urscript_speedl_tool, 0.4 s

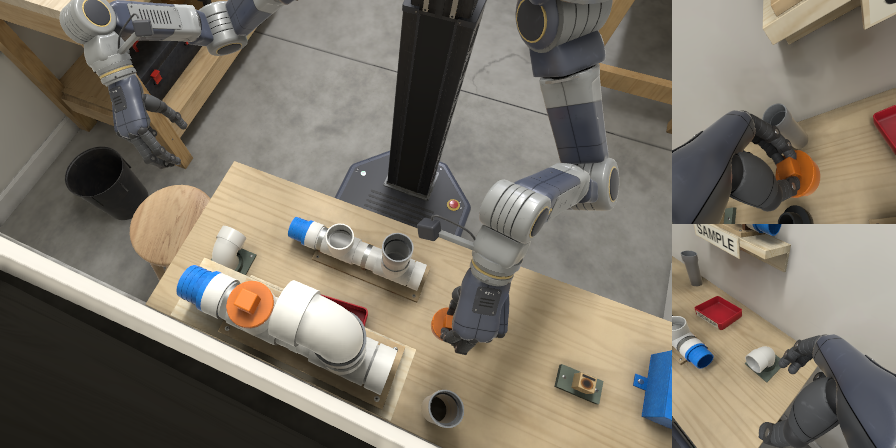R -350 653 474, 42 91 -3, -7 0 -100, 68, tips 15 5 124, 24 88 125, 6 88 125, -10 40 66, -22 39 59. L 146 712 134, -10 99 2, 16 0 99, 17, tips 15 -30 124, 24 -61 126, 6 -62 125, -10 -42 56, -22 -42 51. Base. Camera 884, -6 91 41, 100 6 0

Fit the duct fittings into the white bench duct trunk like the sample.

speedl(in_tool([0.000, 0.000, 0.000, 0.00, 0.00, 0.00]), a=5) # right
rq_move(73) # right
set_thumb([0.000, 0.000, 0.000]) # right
set_index([0.000, 0.000, 0.000]) # right
set_middle([0.000, 0.000, 0.000]) # right
set_ring([0.000, 0.000, 0.000]) # right
set_little([0.000, 0.000, 0.000]) # right
speedl(in_tool([0.232, 0.098, -0.058, -0.02, 0.03, 0.25]), a=5) # left
rq_move(251) # left
set_thumb([0.000, 0.000, 0.000]) # left
set_index([0.000, 0.000, 0.000]) # left
set_middle([0.000, 0.000, 0.000]) # left
set_ring([0.000, 0.000, 0.000]) # left
set_little([0.000, 0.000, 0.000]) # left
set_base([0.000, 0.000, 0.000])
